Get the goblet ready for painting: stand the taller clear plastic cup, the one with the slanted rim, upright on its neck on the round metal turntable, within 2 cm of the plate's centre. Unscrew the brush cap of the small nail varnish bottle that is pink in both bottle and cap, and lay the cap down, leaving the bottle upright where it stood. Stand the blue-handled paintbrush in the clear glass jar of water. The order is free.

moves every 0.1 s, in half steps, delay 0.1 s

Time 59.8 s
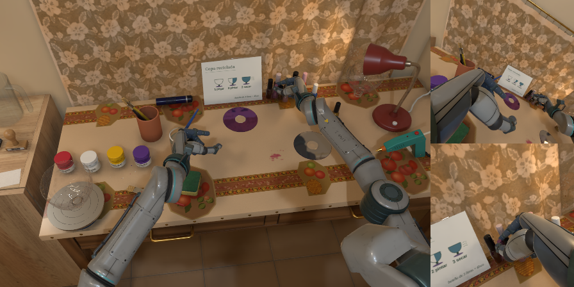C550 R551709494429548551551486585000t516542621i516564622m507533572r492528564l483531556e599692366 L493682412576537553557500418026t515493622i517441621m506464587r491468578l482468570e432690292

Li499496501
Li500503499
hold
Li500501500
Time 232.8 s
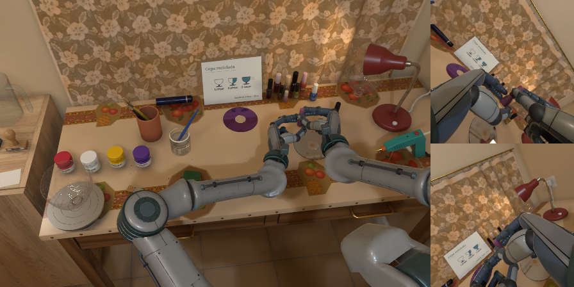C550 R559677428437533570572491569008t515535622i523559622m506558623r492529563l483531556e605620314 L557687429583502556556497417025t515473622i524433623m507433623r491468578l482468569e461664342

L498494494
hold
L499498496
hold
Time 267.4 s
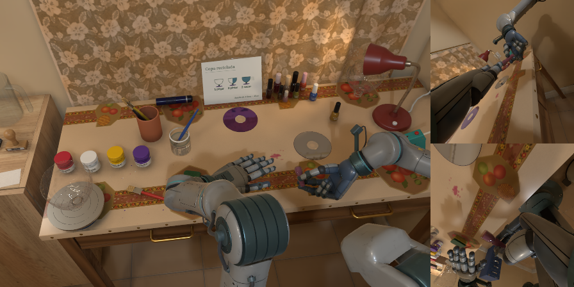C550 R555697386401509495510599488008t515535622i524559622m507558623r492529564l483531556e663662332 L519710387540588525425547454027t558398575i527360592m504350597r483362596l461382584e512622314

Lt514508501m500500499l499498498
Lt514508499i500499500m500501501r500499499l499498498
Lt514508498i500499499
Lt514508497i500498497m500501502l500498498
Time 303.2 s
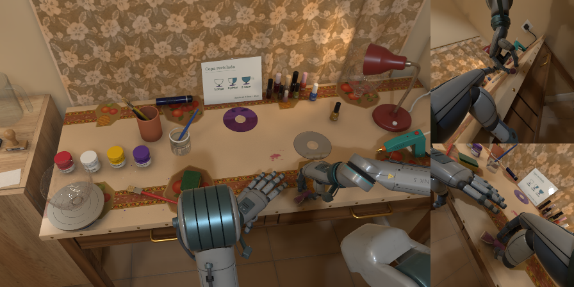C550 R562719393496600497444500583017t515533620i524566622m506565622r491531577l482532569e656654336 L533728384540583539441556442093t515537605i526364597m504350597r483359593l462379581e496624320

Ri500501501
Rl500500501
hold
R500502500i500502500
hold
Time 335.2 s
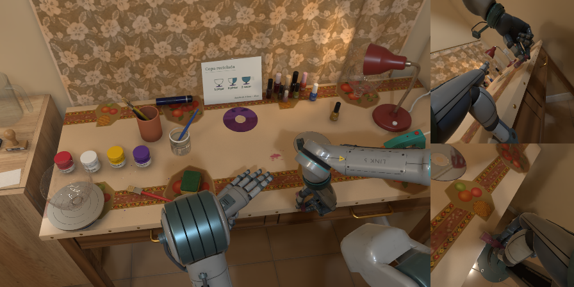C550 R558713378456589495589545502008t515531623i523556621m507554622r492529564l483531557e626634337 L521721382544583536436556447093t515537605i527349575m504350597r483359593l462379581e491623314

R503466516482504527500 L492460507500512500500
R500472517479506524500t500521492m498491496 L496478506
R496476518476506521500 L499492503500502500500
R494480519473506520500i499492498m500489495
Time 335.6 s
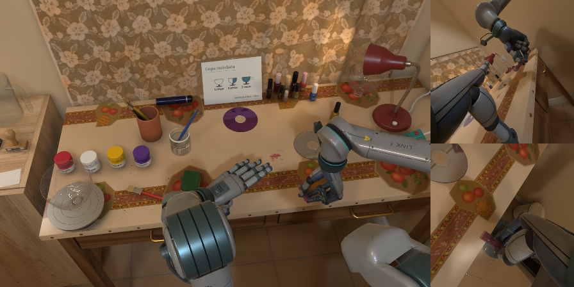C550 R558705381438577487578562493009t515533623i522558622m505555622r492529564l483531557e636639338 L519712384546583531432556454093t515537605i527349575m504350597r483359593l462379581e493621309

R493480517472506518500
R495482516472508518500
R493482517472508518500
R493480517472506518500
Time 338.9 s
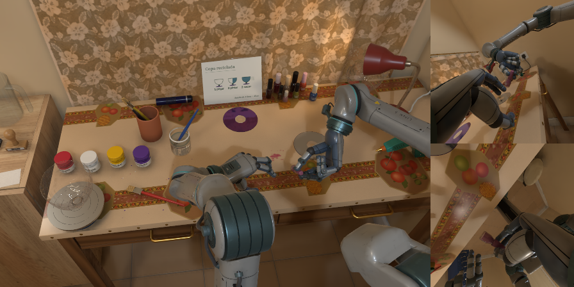C550 R554692390413535465549569446008t514533623i524557622m505555623r492529564l483531557e634653351 L530700389563576513436561454047t516486622i524423623m506423623r492469579l482468571e507622317

L528488526483516476500t500501500m500503500
L530488526481516477500t500503500
L530490526481514475500t500497500
L529490524483514476500t500493499i500502500m500503499r500500499
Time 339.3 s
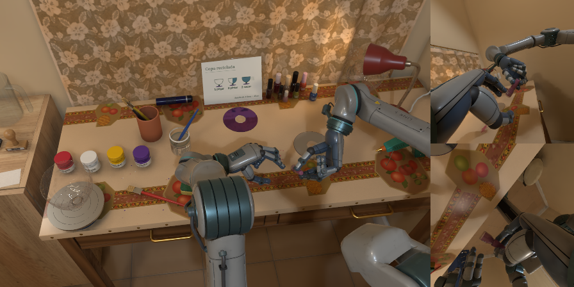C550 R554692390413535465549569446008t514533623i524557622m505555623r492529564l483531557e634653351 L537696394576564494441566453042t515484622i524427623m506427623r492469579l482468571e501628327

L527490522484514478500t500498500i500501500m501500500
L521492518488512483500t500496499i500502500m500502500
L515494512492508488500t500499500i500499500m500498500
L508496506496502493500
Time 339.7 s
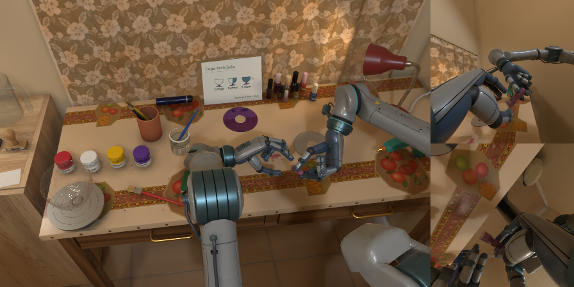C550 R554692390413535465549569446008t514533623i524557622m505555623r492529564l483531557e634653351 L543694398584550479447569451036t515479622i524428623m507428623r492469578l482468571e498634336

hold
hold
hold
L508506497
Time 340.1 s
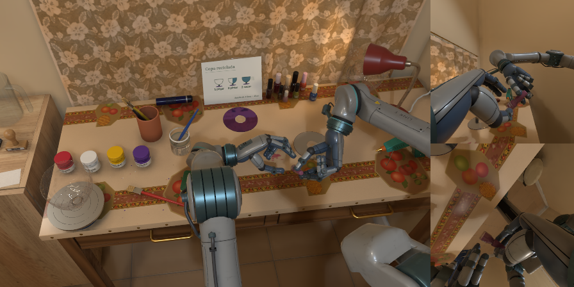C550 R554692390413535465549569446008t514533623i524557622m505555623r492529564l483531557e634653351 L544693399585547477448569450036t515478622i524427623m506427623r492469578l482468571e498635337

L515510495496498501500
Rt501521491m500490495 L523512494494498502500
L525514493494498502500
L521514495496498499500
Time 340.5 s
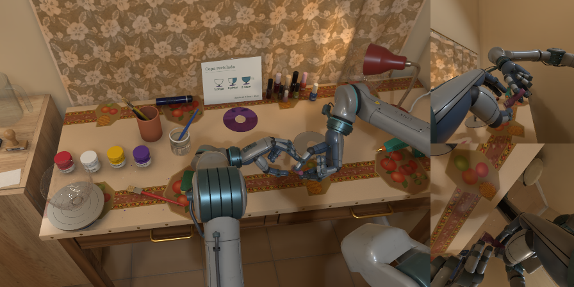C550 R554692390413535465549569446008t514533623i524557622m506555623r492529564l483531557e634653351 L548695398585547476448567447036t515478622i524427623m506427623r492469578l482468571e500635337

L516510497
L510504499498500501500
hold
L500500500
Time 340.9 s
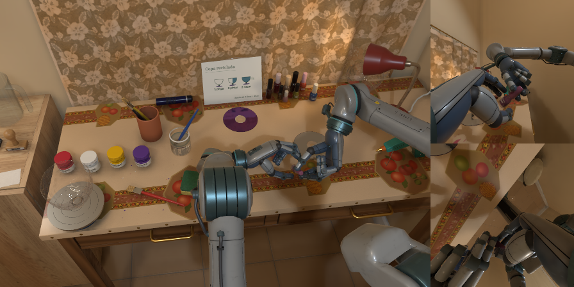C550 R554692390413535465549569446008t514533622i524557622m506556623r492529564l483531557e634653351 L551697397585547476448566446036t515478622i524427623m506427623r492469578l482468571e502635337

hold
Lt500496500i500504500m500504500
hold
Lt500496500i500504500m500504500
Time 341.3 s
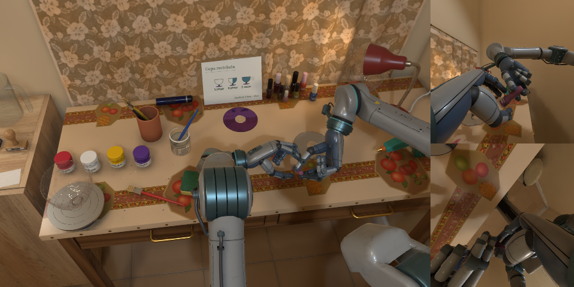C550 R554692390413535465549569446008t514533622i524557622m506556623r492529564l483531557e634653351 L551697397585547476448566446032t515476622i524429623m506429623r492469578l482468571e503635337

Lt500496500i500505500m500504500
Lm500504500
Lt500497500i500505500m500504500
Lt500496500i500505499m500504500
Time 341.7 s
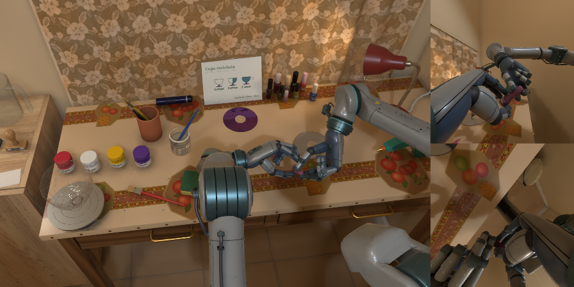C550 R554692390413535465549569446008t514533622i524557622m506556623r492529564l483531557e634653351 L551697397585547476448566446023t515472622i524434623m506434623r492469578l482468571e503635337

Li500505499m500504500
Lt499496500i500504499m500504500
Lt499496500i500501500m500504500
Lt500501500m500502500
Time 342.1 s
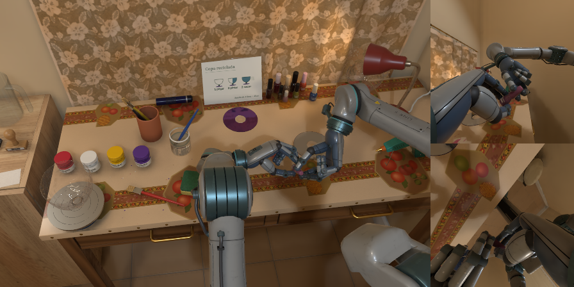C550 R554692390413535465549569446008t514533622i524557622m506556623r492529564l483531557e634653351 L551697397585547476448566446015t515469622i524440622m506438623r492469578l482468571e503635337

Lt500496498i500498500
Lt501488496i499501500m500505498r500501496l501501497
Lt502482493i499505498m499508496l502501496
Lt502483494m499509496r500501496
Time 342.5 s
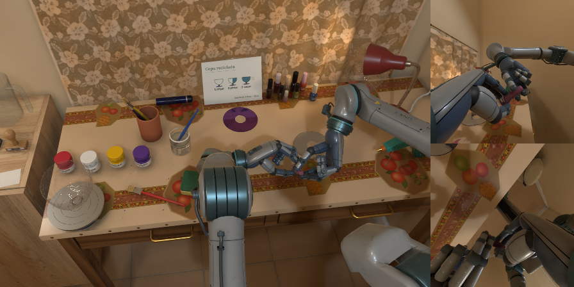C550 R554692390413535465549569446008t514533622i524557622m506556623r492529564l483531557e634653351 L551697397585547476448566446013t515467621i523439622m506438623r492469576l482468569e503635337

Lt501484494i499506498m499510495r500501496l502500496
Lm500510496r500501496l502501496
Li499505499r500501496l501501496
Rt503521491i498494498 Lt501484494r500501496l501501496
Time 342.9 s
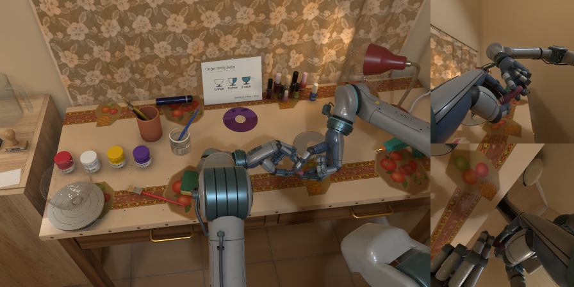C550 R554692390413535465549569446008t514533622i524557622m506556623r492529564l483531557e634653351 L551697397585547476448566446011t516466621i523440622m506439622r492470572l483469563e503635338

hold
Lr500501496l501500497
hold
Lr500501496l500499498
hold
Lt501487496i500504499m499508497r500500498
Lt500495499i500502500m500503499r500499500l500500501
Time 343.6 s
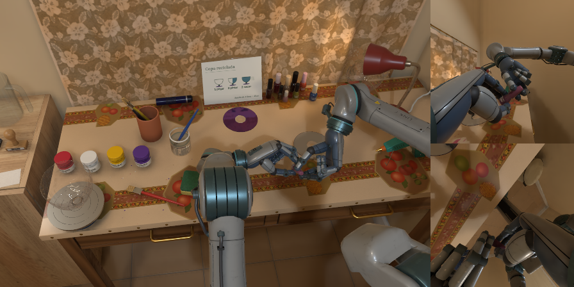C550 R554692390413535465549569446008t514533622i523557622m506556623r492529564l483531557e634653351 L551697397585547476448566446012t516466621i523440622m506439623r492472566l483469557e503635337

Lt500501500i500499500m500499500r500500501
Lt500503500i500497500m500497500r500500501
Lt500504499i500494500m500496499
Li500497500m500497500
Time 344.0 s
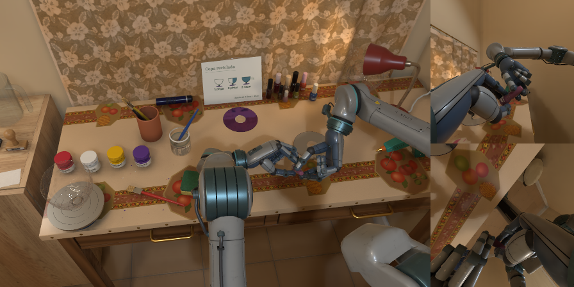C550 R554692390413535465549569446008t514533622i523557622m506556623r492529564l483531557e634653351 L551697397585547476448566446016t515469622i523439623m506437623r492472567l483469558e503635337

Li500500499
hold
hold
hold
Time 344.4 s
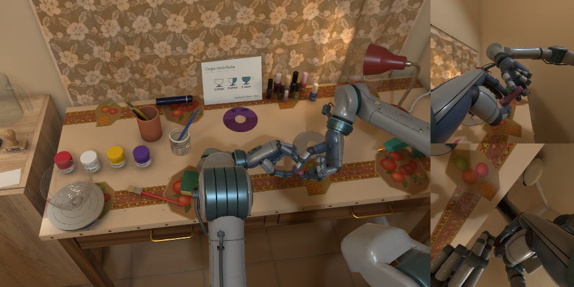C550 R554692390413535465549569446008t515533622i523558622m506556623r492529564l483531557e634653351 L551697397585547476448566446021t515472621i523437622m506434623r492472567l483469558e503635337

hold
L496498501
L494496502
L496496501
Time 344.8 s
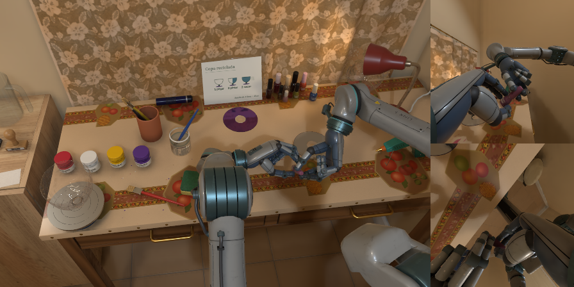C550 R554692390413535465549569446008t515533622i523558622m506556623r492529564l483531557e634653351 L551697397585547476448566445021t515472621i523437622m506434623r492472567l483469558e502635337

L498498501
hold
Li500499501m500498500r500499503l500500503
Lt500498501m500505500r499497511l499498513
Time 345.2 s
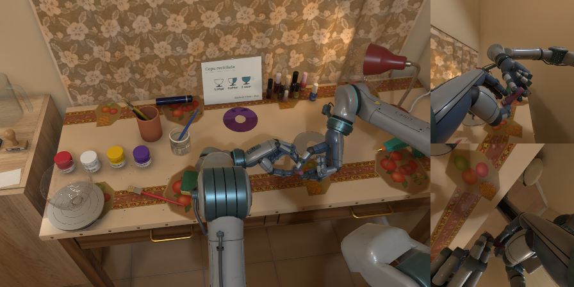C550 R554692390413535465549569446008t515533622i523558622m506556623r492529564l483531557e634653351 L550697398585546476449566445021t515472621i523437622m506434623r492472567l483469558e502635337

Lt500497501i500501501l499498512
Li500504500m500505500
Lt500496500i500504499m500505500
Lt500501500i500504499m500505500
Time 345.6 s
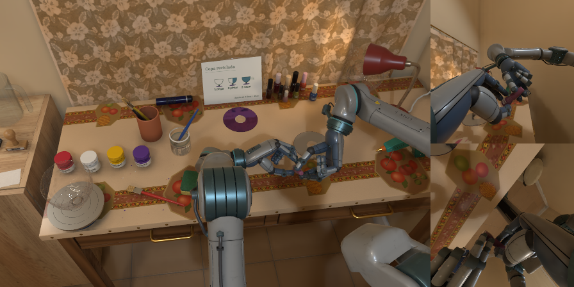C550 R554692390413535465549569446008t515533622i523558622m506556623r492529564l483531557e634653351 L550697398585547476448566446017t515470622i523438623m506438623r491469578l482468570e502635337

Lm500501500
Li501500500
Rt500521492 Li500499500
hold
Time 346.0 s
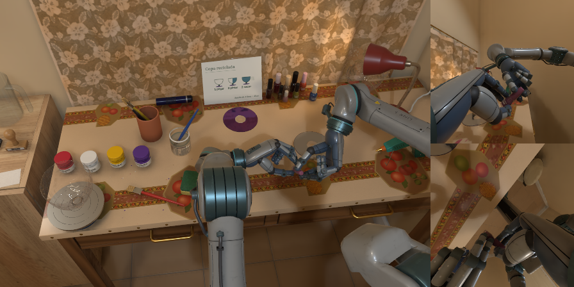C550 R554692390413535465549569446008t515534622i523558622m506556623r492529564l483531557e634653351 L550697398585546476448566446015t515471622i524441622m506440623r491469578l482468570e502635337

hold
Lt500499500i500497501m500501499
Lt500492498i500498500m500505498r500500498l501500500
Lt501485496i499503500m500508497r500501496l501501496
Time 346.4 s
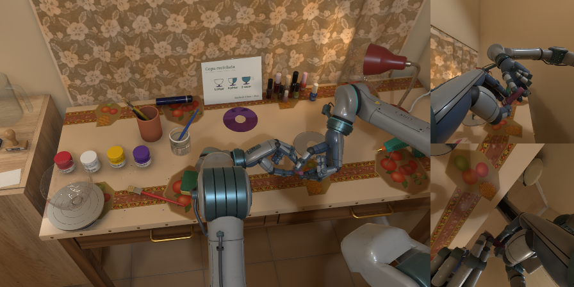C550 R554692390413535465549569446008t515534622i523558622m506556623r492529564l483531557e634653351 L550697398585547476448566446016t515471622i524439622m506440623r491469578l482468570e502635337

Lt501481493i499506498m499510496
Lt501483494r500501496l502501496
Lt501486495m499511495r500501496l502500496
Lt500493498i500499500m500508497r500501496l501501496
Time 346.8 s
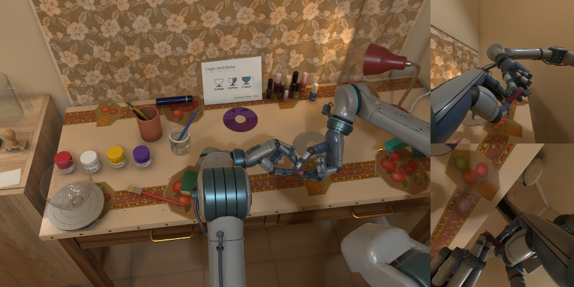C550 R554692390413535465549569446008t515534622i523558622m506556623r492529564l483531557e634653351 L550697397585547476448566446010t516466621i523442621m506441623r492470575l483469566e502635337

Lt500495499i500498501m500507498r500501496l500500497
Lr500500496l500500499
Lt500495498m500505498r500500498l500500501
Lt500497499i500501499m500501499r500500501l500500501
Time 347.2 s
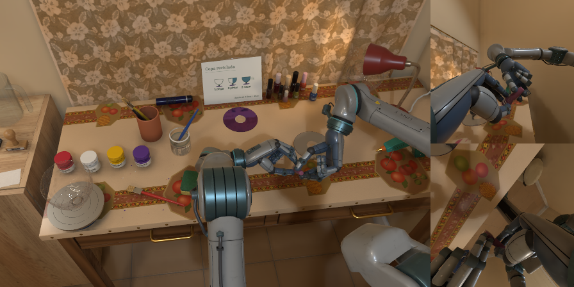C550 R554692390413535465549569446008t515534622i523558622m506556623r492529564l483531557e634653351 L550697398585546476449566446012t515468622i523440622m506441623r492471571l483469562e502635337

Lt500500499i500500499m500499500
Lt500502500i500497500m500497500
Lt500504500i500495501m500495500
Lt500504500i500495501m500491499r500499503l500500502
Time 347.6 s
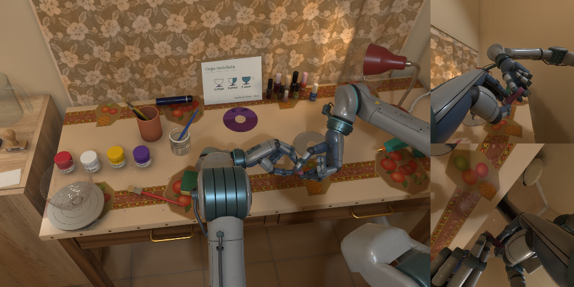C550 R554692390413535465549569446008t515534622i523558622m506556623r492529564l483531557e634653351 L550697398585546476448566446015t515470622i523440621m506439623r492471572l483469562e502635337

Lt500504500i501496501m500494500
Lt500501500i501497500r500499503l500500502
Li501497500r500499504l499498506
Li500498500l499498506
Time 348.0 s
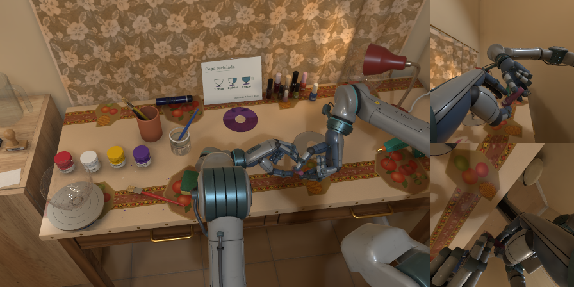C550 R554692390413535465549569446008t515534622i523558622m506556623r492529564l483531557e634653351 L550697398585547476448566446025t515474622i524434623m506432623r492470574l483469564e502635337

hold
L502502499
hold
L501502497
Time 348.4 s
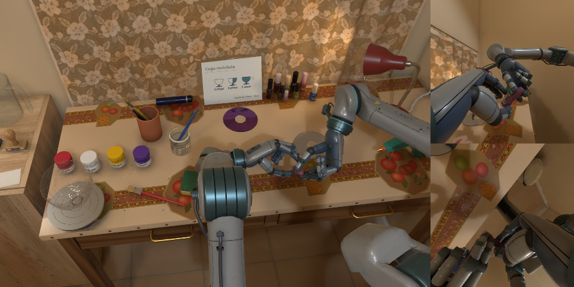C550 R554692390413535465549569446008t515534622i523558622m506556623r492529564l483531557e634653351 L550697397585547476448566446026t515473622i524432623m506432623r492469578l482467570e502635337

hold
hold
hold
L502500499
hold
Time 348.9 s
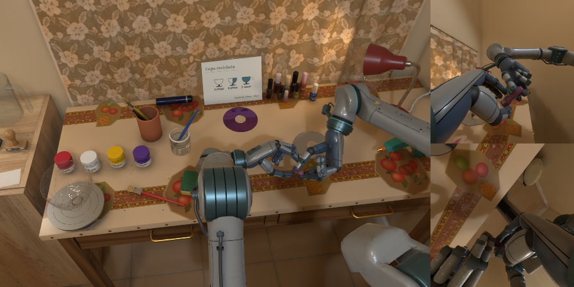C550 R554692390413535465549569446008t515534622i523558622m506556623r492529564l483531557e634653351 L551697397585547476449566445026t515473622i524432623m506432623r492469578l482467570e502635337

L502502499
Rt499521491
hold
hold
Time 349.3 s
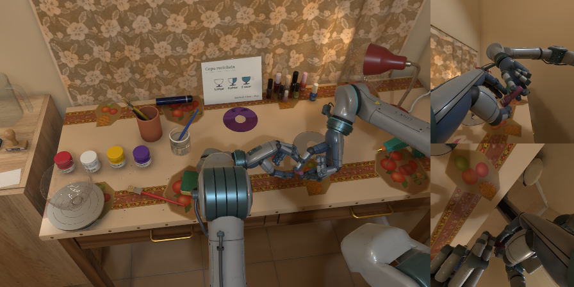C550 R554692390413535465549569446008t514534622i523558622m506556623r492529564l483531557e634653351 L551697397585547476448566446026t515473622i524432623m506432623r492469578l482467570e502635337

hold
Lt500495500i500503500m500506499
hold
Li500503500m500506500
Lt500496500i500503500m500504500
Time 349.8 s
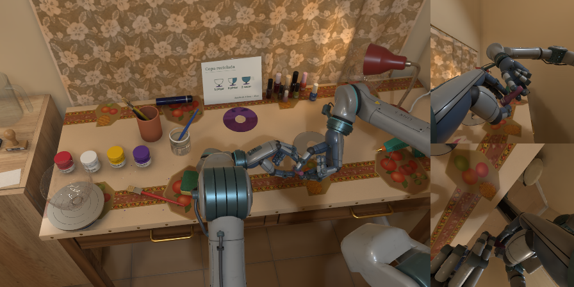C550 R554692390413535465549569446008t514534622i523558622m506556623r492529564l483531557e634653351 L551697397585547476448566446019t515470622i524434623m506436623r492469578l482467570e502635337

Lt500501500i500503500m500499500
Li500504500m500499500
Li500504500
Li500503499
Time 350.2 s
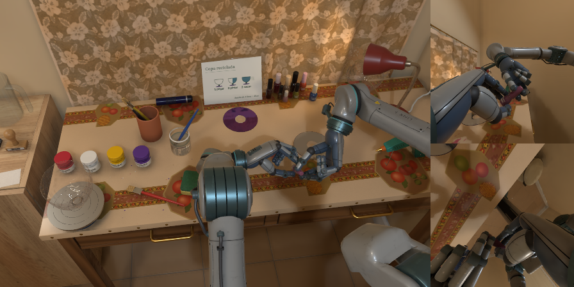C550 R554692390413535465549569446008t514534622i523558622m506556623r492529564l483531557e634653351 L551697397585547476448566446017t515470622i524438623m506437623r492469578l482467570e502635337

Li500504499
Lt500496499i500501500m500502499
Lt501489497i499504499m500506498r500501497l501501499
Lr500501496l502501496
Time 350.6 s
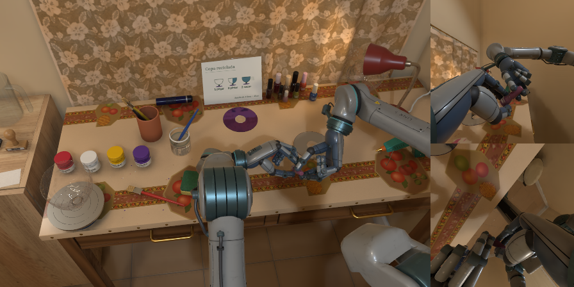C550 R554692390413535465549569446008t514534622i523558622m506556623r492529564l483531557e634653351 L551697397585546476449566445016t515470622i524440622m506437623r492469578l482467570e502635337

Lt500493498m499504499r500501496
Rt502521491i500494498 Lt500492498i499505499r500501496l502501496
Lt500490497i499506499m499505498r500501496l501501496
Lt501489496r500501496l501501496
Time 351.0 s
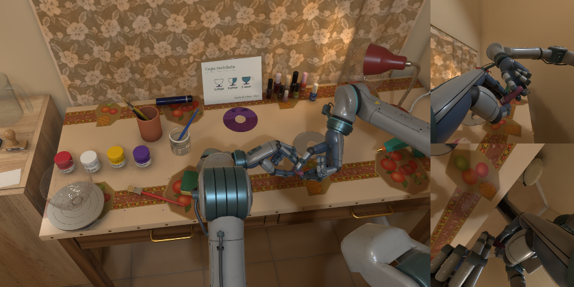C550 R554692390413535465549569446008t514534622i523558622m506557623r492529564l483531557e634653351 L551697397585547476448566445014t515468622i523441622m506439623r492470574l483469565e502635337

Lt501487496i499508498m500507497r500501496l501501496
Lr500501496l501500497
Lt501486496r500501496l500500497
Lt501486495r500501496
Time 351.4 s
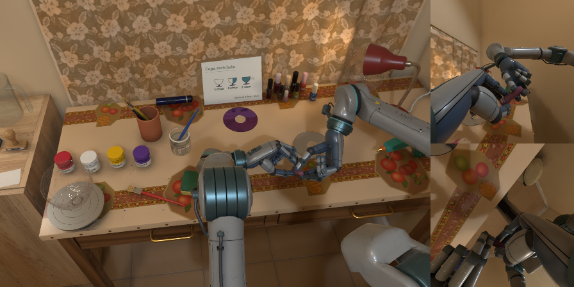C550 R554692390413535465549569446008t514534622i524558622m506557623r492529564l483531557e634653351 L551697397585546476449566445012t515468622i524442622m506439622r492471569l484470560e502635337

Lm500507497r500500496l500499498
Lt501485495
Li498508498
Lm500508497r499499497
Rt501511496i499497499m500494497r500500499 Lt501484494
Rt499500500i500499500m500501500r500500501l499500500 Li499509497m499508497
Rt500498500i500502500m500502500r499500500l499500500 Lt501483494
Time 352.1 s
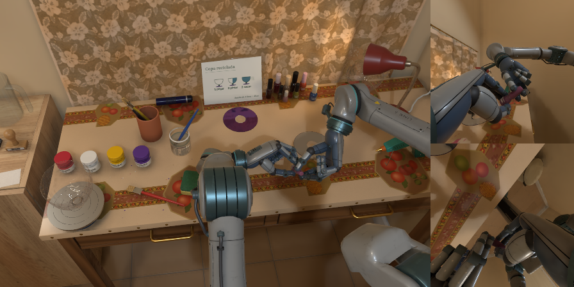C550 R554692390413535465549569446009t514534622i524558622m506557624r492529564l483531557e634653351 L551697397585547476448566445012t515468622i523442622m507440622r492471564l483469557e502635337

Rt500496500i500504501m500504500r500500499l501500500
Rt500491499i500511501m500512499r500500503l501500504
Rt501493499i500509500r500499505l500500504 Lm500509497
Rt501497500m500507499r499502509l499500507
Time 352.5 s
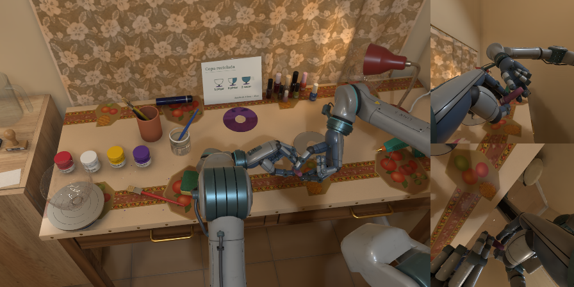C550 R554692390413535465549569446020t514529622i524564623m506563624r492529565l483531557e634653351 L551697397585547476448566445012t514468622i524442622m506439623r492471564l483469556e502635337

Rm500501500r499502507l500501509
Rr499502507l500501509
Rr500501503l500501502 Lt503483494m499510496
Rr500501502l500501502
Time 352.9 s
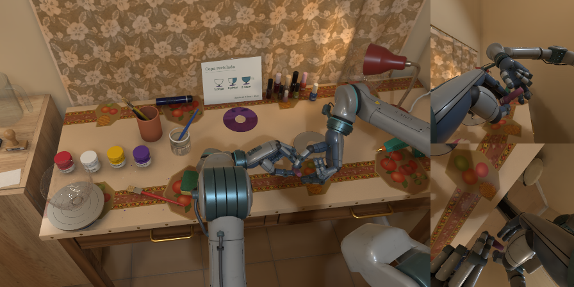C550 R554692390413535465549569446029t515525622i524569622m506569623r491531576l482532567e634653351 L551697397585547476448566446012t514468622i524442622m507439623r492471564l483469556e502635337

Rl500501502
Rl500500503
R507496502
R520488502
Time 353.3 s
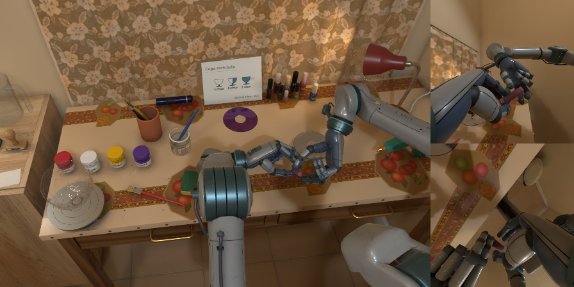C550 R554692390413535465549569446029t515526622i524569622m506569623r491532578l482532569e634653351 L551697397585547476448566446012t514468622i524442622m506440623r492471564l483469556e502635337

R534480505501500497500
R545472508504498494500
R542470511508496487500
R532472514514494478500
